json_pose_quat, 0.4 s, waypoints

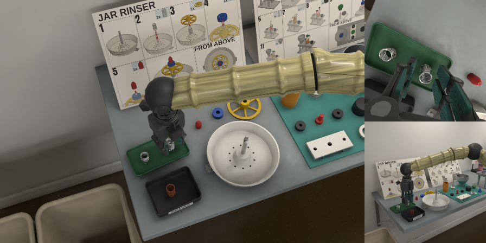R 844 148 46, 1 0 -100, 0 -100 0, 42. Camera 416 369 975, 43 -27 -86, -57 -82 -3
{"arm": {"position": [0.844, 0.148, 0.046], "rotation": [0.001, 1.000, 0.001, 0.004], "gripper": 0.042}}

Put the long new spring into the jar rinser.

{"arm": {"position": [0.844, 0.147, 0.046], "rotation": [0.002, 1.000, 0.001, 0.004], "gripper": 0.011}}
